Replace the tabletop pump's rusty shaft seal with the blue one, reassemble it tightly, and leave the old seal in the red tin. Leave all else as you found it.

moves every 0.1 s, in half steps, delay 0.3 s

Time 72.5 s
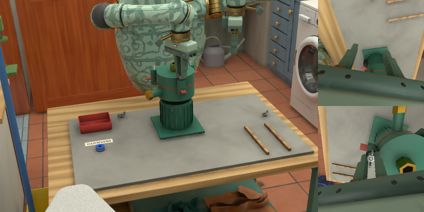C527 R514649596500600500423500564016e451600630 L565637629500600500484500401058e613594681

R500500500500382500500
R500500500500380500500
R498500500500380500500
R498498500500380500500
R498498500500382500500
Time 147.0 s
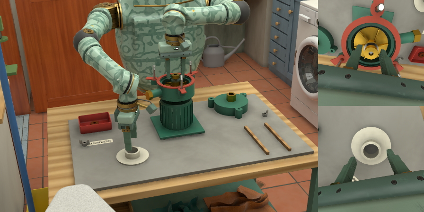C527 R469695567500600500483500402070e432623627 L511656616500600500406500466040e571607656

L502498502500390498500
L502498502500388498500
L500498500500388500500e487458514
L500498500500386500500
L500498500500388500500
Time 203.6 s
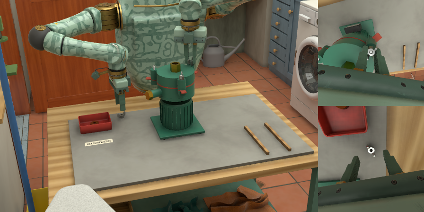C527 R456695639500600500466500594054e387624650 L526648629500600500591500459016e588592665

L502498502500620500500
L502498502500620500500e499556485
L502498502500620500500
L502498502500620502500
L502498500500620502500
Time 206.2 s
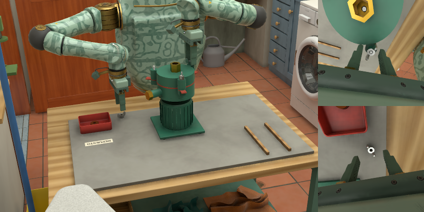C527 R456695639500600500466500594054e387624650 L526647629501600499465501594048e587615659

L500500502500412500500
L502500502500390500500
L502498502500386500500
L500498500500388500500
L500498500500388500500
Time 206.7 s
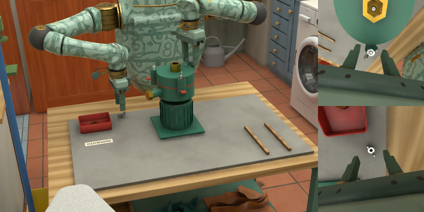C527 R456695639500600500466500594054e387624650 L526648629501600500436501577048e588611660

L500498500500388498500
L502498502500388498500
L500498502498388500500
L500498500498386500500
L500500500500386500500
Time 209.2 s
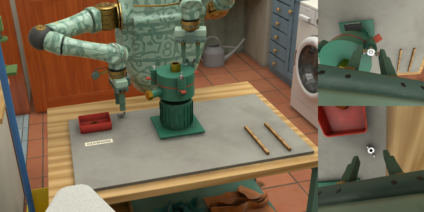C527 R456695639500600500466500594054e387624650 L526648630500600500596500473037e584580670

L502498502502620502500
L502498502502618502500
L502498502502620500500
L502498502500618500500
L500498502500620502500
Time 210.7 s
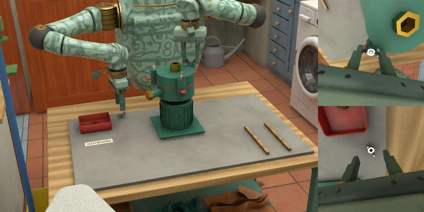C527 R456695639500600500466500594054e387624650 L526648629501600500412501547037e588614659

L500498502502618502500
L500498502502612502500
L500498502502582502500
L500498502502542500500
L500498502502516500500
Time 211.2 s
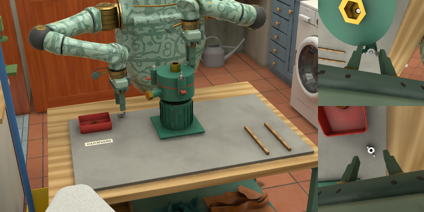C527 R456695639500600500466500594054e387624650 L526648629501600499502501600037e587619659

hold
hold
hold
hold
hold
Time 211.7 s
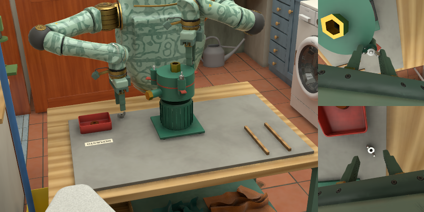C527 R456695639500600500466500594054e387624650 L526648629500600499531501595037e586621658

L499496504
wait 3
L499496504500500500511
hold
L500498502
hold
L500500500502474500500
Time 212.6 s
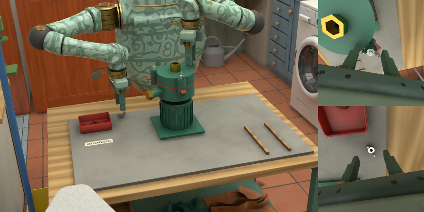C527 R456695639500600500466500594054e387624650 L526647630500600499531501595048e586620658

L500500502500426500500
L502498502500392498500
L502498500500380500500e512456509
L500498500500380500500
L500500500500382500500
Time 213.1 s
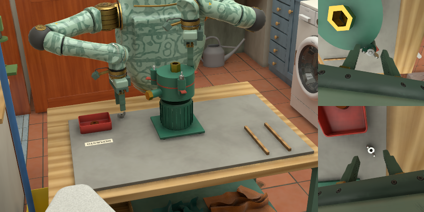C527 R456695639500600500466500594054e387624650 L526648630501600500485500599048e588615659

L500498500500382500500
L500498502498382498500
L502498502500380498500
L500498502500380500500
L500498500498382500500
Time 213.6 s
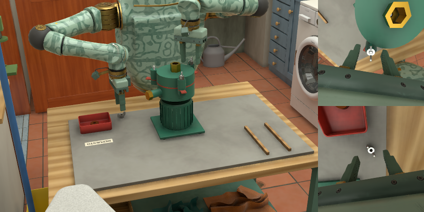C527 R456695639500600500466500594054e387624650 L526648630501600500405501530048e589602662

L500498500498382500500
L500498502500382500500
L502498502500382500500
L502498500500380500500
L500500500500380500500
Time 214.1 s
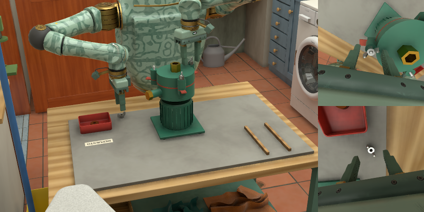C527 R456695639500600500466500594054e387624650 L526648630500600499424500435048e588591666

L500498502500382498500e471450522
L500498502500382498500e475460519
L500498500500382500500e490482510
L500500500500382500500e504502501
L502498500500380500500e500500500
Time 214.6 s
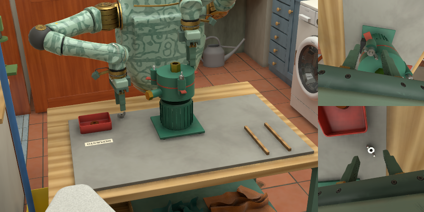C527 R456695639500600500466500594054e387624650 L526647630501600500535500407048e582576672

L500498500500380500500e500498502
L500498502500394500500e502500500
L500500502500414500500e502500500
L502500502500444500460
L500500502500476500460
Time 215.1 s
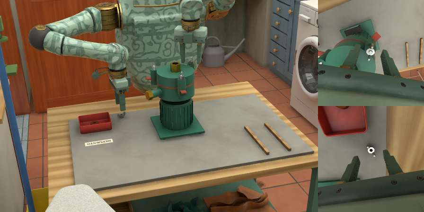C527 R456695639500600500466500594054e387624650 L526647630500600500599500487048e581576672

L500498502500494500460
L500498500500500500482
hold
hold
L502498500500528500500
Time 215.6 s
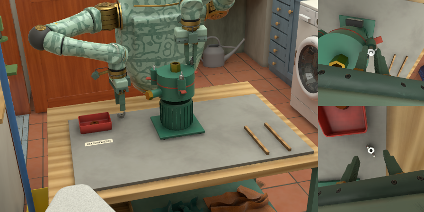C527 R456695639500600500466500594054e387624650 L526648630500600500599500513016e581575673

L502498500500576500500
L502498502500608500500
L500498502500618500500
L500498502500620502500
L500498502500618502500
L500498502500618502500
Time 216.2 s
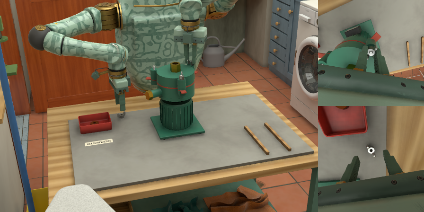C527 R456695639500600500466500594054e387624650 L526648630501600500584499446016e585584669

L500498502502618502500
L500498502502620502500
L500498502500620502500
L500498502500620502500
L499498504500620500500
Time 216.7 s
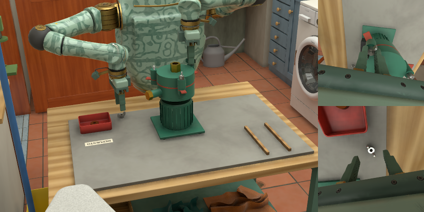C527 R456695639500600500466500594054e387624650 L526648629500600500489500401016e589597664

L499498504500620500500
L499498504500620502500
L499498504502620502500
L499498504502618502500e492534492
L499498504500620502500e498514498
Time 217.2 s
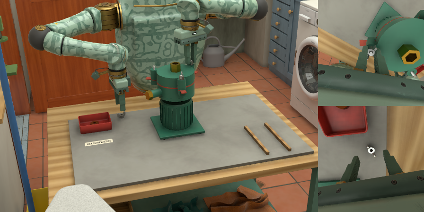C527 R456695639500600500466500594054e387624650 L526648629501600499406501467016e589610660

L499498504500620502500e500504500
L499498504502618502500e500502500
R500500502 L499498504502618500500e500500500
L499498504500620500500e500498500
L499498504500620500500
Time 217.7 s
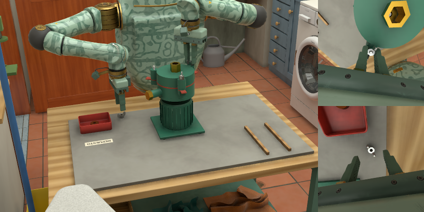C527 R456695639500600500466500594054e387624650 L526648629500600499428501570016e588615659

L499498504502616500500
L499498504502610500500
L500498502502580502500
L500498502500538502500
hold
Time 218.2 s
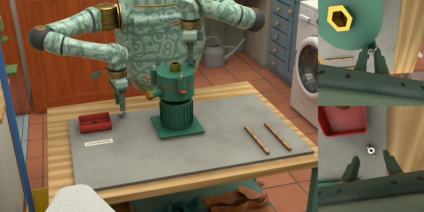C527 R456695639500600500466500594054e387624650 L526648629501600500528500596016e586620658

hold
L500498502500500500532
L500498502500492500500
L500498502500450500500
L502500502500406500500
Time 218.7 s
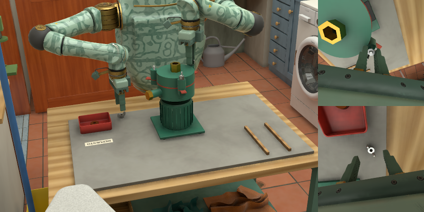C527 R456695639500600500466500594054e387624650 L526648629500600500544500590017e585622658

L502498502500384500500
L500498502500382500500
L500498500500382500500
L500498500500380500500
L502498500500382498500
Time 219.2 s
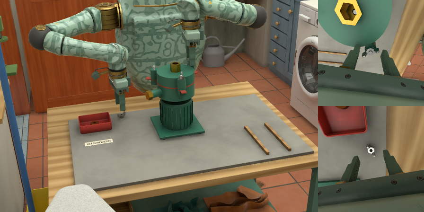C527 R456695639500600500466500594054e387624650 L526648630500600500477500597048e588615659

L502498502500382498500
L500498502500382500500
L500500500498382500500
L500500500498380498500
L500498502500380498500
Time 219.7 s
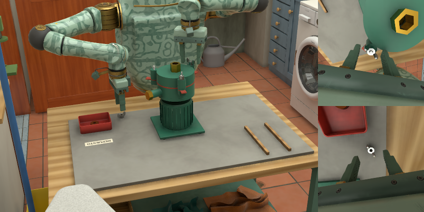C527 R456695639500600500466500594054e387624650 L526648630500600500401500511048e589598663

L500498502500382500500
L500498500500382500500
L502498500500380500500
L500498502498380500500
L500498502498380498500
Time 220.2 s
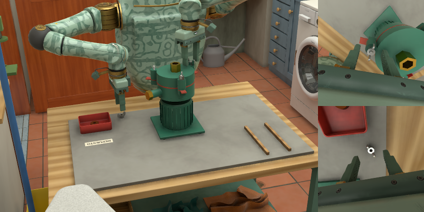C527 R456695639500600500466500594054e387624650 L526648630500600500447500415048e586586668

L500498502500380500500e480466516
L500498500500380500500e490484508
L502500500500382500500e495494503
L502500500500380500500e502500500
L500498502500382500500e502500500
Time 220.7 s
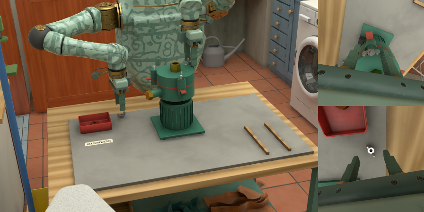C527 R456695639500600500466500594054e387624650 L526648630500600500543500410048e582577672

L500498502500382500500e500500500
L500498502500386500500e500500500
L500498500500414500500e502504498
L500500500500448500460e503506497
L500500502500476500460
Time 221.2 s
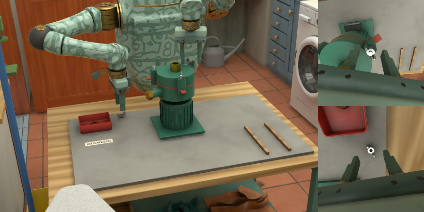C527 R456695639500600500466500594054e387624650 L526648630500600500600500509048e581576672

L500498502500494500470
L502498502
R502504502500500500480 L502498502500508500500
R502530500500504500500 L502498502500546500500
R500552500500506500500 L502498502500590500500
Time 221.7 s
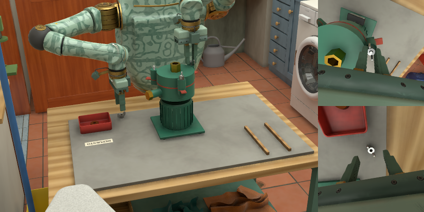C527 R456695639500600500466500594054e387624650 L526648629500600500595500533016e582576672

R500546502500504500500 L502498502500608500500
R500528502 L501498504500612500500
R502514500 L501498504500612500500
R502506502498500500466 L501498504502612502500
L501498504502612500500
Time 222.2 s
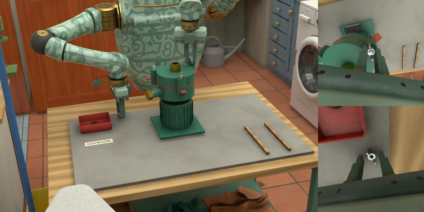C527 R456705639500600500469500595034e388629649 L526648629501600500592499460016e586585668

L502498502502612500500
L502498502500612500500
L502498502500612502500
L502498502500612502500
L502498502500610500500
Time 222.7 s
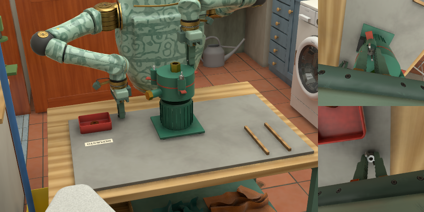C527 R456706639500600500469500595016e388629649 L526648629501600500512500401016e589598663

L502498502500610500500
L502498502500610500500e494550489
L500498502500610502500
L500498502502612502500e492534492
L500498502500612502500e497512497
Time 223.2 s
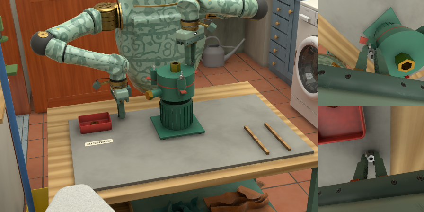C527 R456706639500600500469500595016e388629649 L526648630501600500420500440016e589610660

L500498502500610502500e500502500
L500498502500610502500e500502500
R500500500 L500498502500606500500e500500500
L500498502500576500500
L500498502500544500500
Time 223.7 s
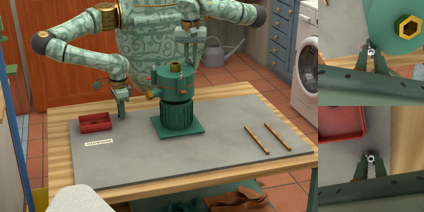C527 R456706639500600500469501595016e388629649 L526648630500600500407500538017e588615659

L500498502500520500500
hold
hold
L500498502500506500537
hold
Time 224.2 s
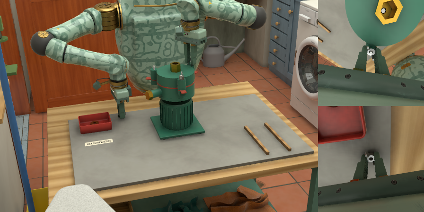C527 R456706639500600500469500595016e388629649 L526648629501600499426501567017e587616659

hold
hold
R500494502500496500500 L500492502e503486503
R500470502500468500500 L500454502e504444509
R500444500500436500500 L509420504500500500506e505418515
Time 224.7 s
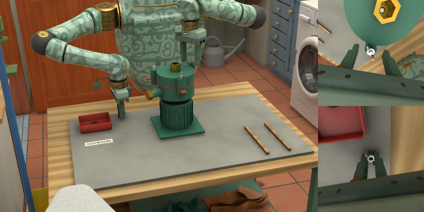C527 R456706639500600500469501595016e388629649 L526648630501600499428501569054e587616659

R502432502500412500500 L547428518500494500500
R504430501500398500500 L591460534500488500500e582460548
R506430499500392502500 L620492542500486500500e605480564
R506432499500394502500 L622510543502486500500
R507432497500392500500 L606518540502488500500
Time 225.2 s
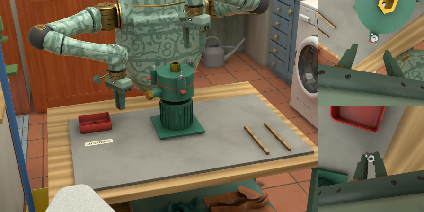C527 R456694639501600500426501567016e387623650 L532635632501600499426501567060e591603663

R507432497500392500500e506452501 L587518533500490500500
R509432496502392500500e511448498 L558514523
R511434494502392500500 L534508514502498498500
R514436493500392498500 L515504505
R514434493500392498500
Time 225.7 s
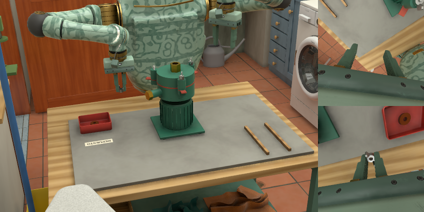C527 R459674638500600500407499464016e388608650 L561638643500600499419500559060e618605682

R518434494500392500500 L500500502
R523434491500390500500e523452497
R525438489500392500500e523456497
R525438487500392500500e525458497
R528440486500392500500e532460495
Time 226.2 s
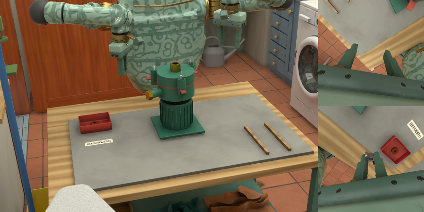C527 R463658636500600500471500404016e391600650 L563639644500600500419500559060e619605683

R532442484500392498500e534460495
R536446483500390498500
R541448480500390500500
R544454479500394500500
R548458476500392500500
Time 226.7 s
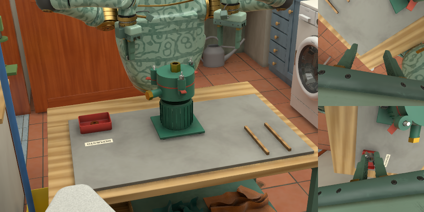C527 R472640631500600500573500432016e401586648 L563639644500600500419500559060e619605683

R552470477500392500500
R557482474500396498500
R553508475498430498500
R541530480498468500500
R521534490498490500500
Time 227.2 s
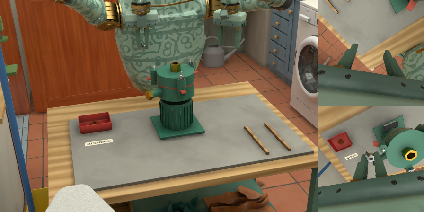C527 R485631625499600501597500524016e416580644 L563639644500600500419500559060e619605683

R507526497
hold
hold
R500500502
hold
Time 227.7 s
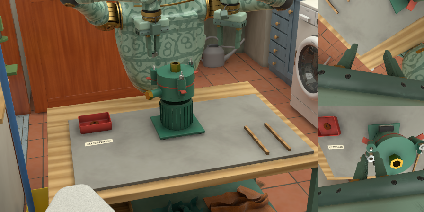C527 R491637622500600499593500538016e421582641 L563639643500600500419500559060e619605683

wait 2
R500514500e500504498
R500530500e501510494
R502532502e499512494
R500526502
R500522502
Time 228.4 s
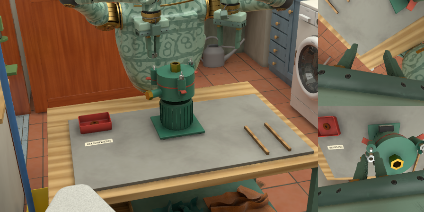C527 R491640622500600499593500538016e421584640 L563639644500600500419500559060e619605683

R500518502
R500510500
hold
hold
hold
